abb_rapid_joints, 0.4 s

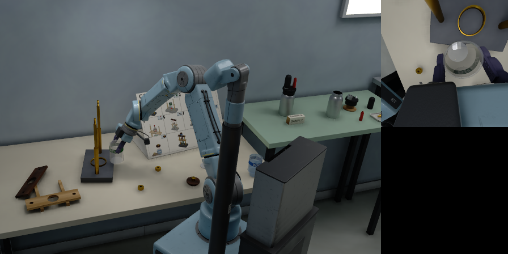R joints 26 37 22 104 17 40 -105, 599 -7 127, 22 44 -87, 90 -45 0, 56. Torso joints 416. Base. Camera -627 1089 1159, 54 -69 -49, -76 -64 6
MoveAbsJ [25.9,37.2,21.8,104.2,16.7,40.1,-104.7], vmax, fine, tool0;
g_MoveTo 56.4;
Set_torso [416.4];
Set_base [0.0,0.0,0.0];

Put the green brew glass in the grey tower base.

MoveAbsJ [25.0,38.7,20.2,100.3,16.1,41.3,-102.5], vmax, fine, tool0;
g_MoveTo 46.6;
Set_base [-0.1,-0.1,0.0];
